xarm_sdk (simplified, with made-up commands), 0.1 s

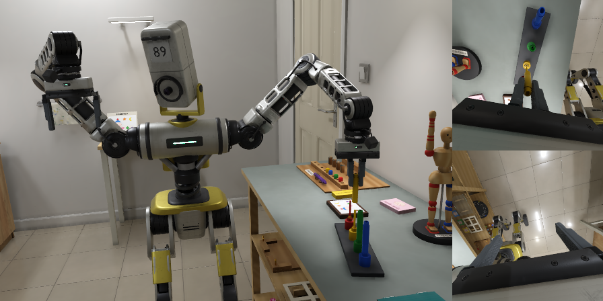R 282 -289 398, 0 0 -100, 0 -100 0, 110. L 370 467 193, 0 0 -100, -26 -97 0, 15. Base. Camera 1336 -9 559, -96 11 -24, 13 99 -5
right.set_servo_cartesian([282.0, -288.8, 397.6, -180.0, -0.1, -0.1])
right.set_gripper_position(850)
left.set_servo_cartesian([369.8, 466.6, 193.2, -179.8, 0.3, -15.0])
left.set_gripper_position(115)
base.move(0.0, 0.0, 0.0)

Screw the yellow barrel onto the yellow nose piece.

left.set_servo_cartesian([366.4, 468.9, 178.8, -179.9, 0.3, -15.0])
left.set_gripper_position(40)
base.move(-0.1, 0.0, 0.0)
